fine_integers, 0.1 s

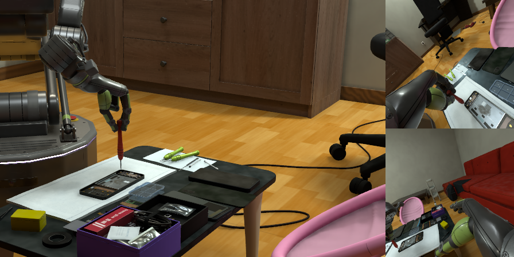R 580 -169 519, 6 86 -50, 97 6 22, 96, tips 15 -12 123, 21 106 124, 4 106 125, -13 107 122, -28 104 102. L 519 256 396, 0 15 -99, 41 -90 -14, 0, tips 13 -41 124, 24 -56 126, 6 -54 125, -11 -43 56, -22 -42 51. Camera 1878 70 796, -93 25 -28, 25 97 2
57965,-16931,51894,-14691,-17806,-10844,9600,1494,-1201,12307,2112,10564,12424,395,10632,12533,-1255,10667,12163,-2815,10435,10223,51903,25581,39574,-29261,-6237,-440,0,1268,-4083,12396,2420,-5609,12583,594,-5369,12461,-1058,-4337,5587,-2206,-4181,5108

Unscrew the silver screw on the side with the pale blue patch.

57953,-16928,51886,-14692,-17816,-10847,9600,1492,-1200,12307,2112,10562,12425,393,10631,12533,-1256,10666,12164,-2816,10434,10224,51804,25673,40058,-29773,-4264,-811,0,1492,-4996,12106,2237,-4897,12344,581,-4991,12274,-1079,-4359,5552,-2162,-4180,5114
